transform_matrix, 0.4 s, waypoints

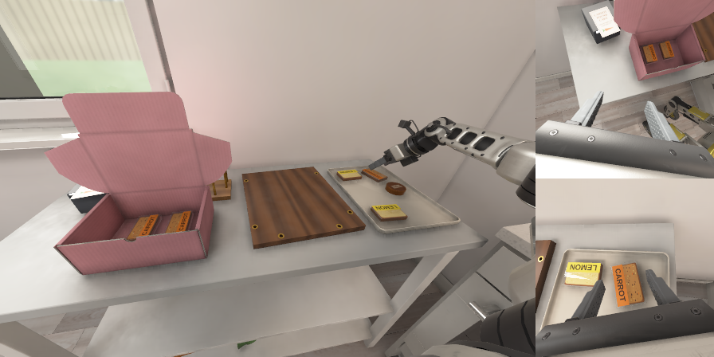R 476 -687 914, 62 0 -78, -1 -100 0, 69. L 453 354 1112, 36 -35 -87, -70 -72 0, 70. Base. Head -26 32. Camera 121 -39 1227, 76 -37 -53, -44 -90 0
right matrix: 0.781 -0.010 0.625 0.476 -0.008 -1.000 -0.005 -0.687 0.625 -0.001 -0.781 0.914; gripper: 0.069
left matrix: 0.623 -0.697 0.355 0.453 -0.603 -0.717 -0.349 0.354 0.498 0.003 -0.867 1.112; gripper: 0.070
base: 0.000 0.000 0.000
head: -0.453 0.559

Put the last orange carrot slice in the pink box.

right matrix: 0.781 -0.018 0.624 0.489 -0.015 -1.000 -0.010 -0.687 0.624 -0.002 -0.781 0.883
